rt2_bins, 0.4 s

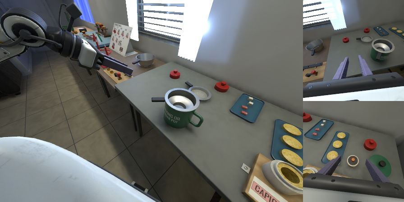R 389 -475 81, 65 -20 -73, -29 -96 0, 100. L 460 284 216, 69 -41 -60, -51 -86 0, 39. Base. Camera 145 33 414, 65 29 -70, 40 -91 0

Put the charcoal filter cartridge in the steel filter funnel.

0 141 124 108 129 127 128 147 128 128 128 128 128 128 176 128 128 128
